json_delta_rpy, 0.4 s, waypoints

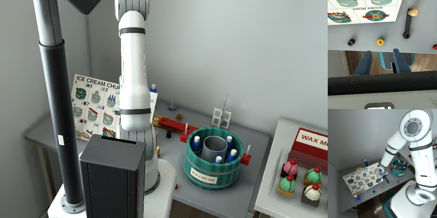R 384 108 936, 0 -1 -100, -10 -99 1, 44. Base. Camera -675 -181 1852, 80 11 -59, 18 -98 6

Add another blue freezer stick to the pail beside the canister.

{"arm": {"position": {"x": 19.2, "y": 147.4, "z": -0.7}, "rotation": {"roll": 0.4, "pitch": 0.3, "yaw": 0.5}}, "base": {"forward": -0.2, "left": 0.0, "turn_left": 0.0}}
